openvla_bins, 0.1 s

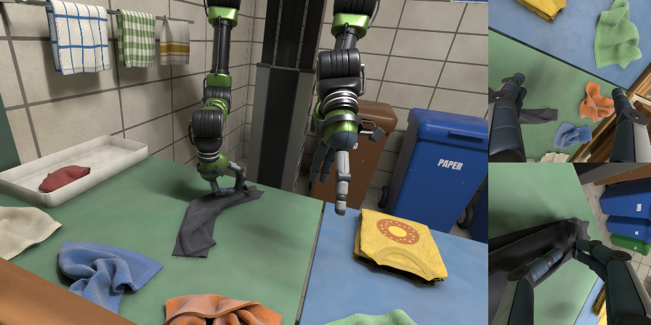R -29 73 854, 50 55 67, 67 -73 10, 20, tips 0 -19 145, 12 18 146, -12 18 147. L 163 52 535, -8 95 30, 0 30 -95, 126, tips 0 75 145, 12 -74 147, -12 -74 147. Base. Camera 1273, 8 -90 -43

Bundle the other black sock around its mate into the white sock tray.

128 126 127 120 122 139 42 128 128 128 128 128 128 128 128 128 128 128 128 128 128 128 255 128 128 128 128 128 128 128 128 128 128 128 128
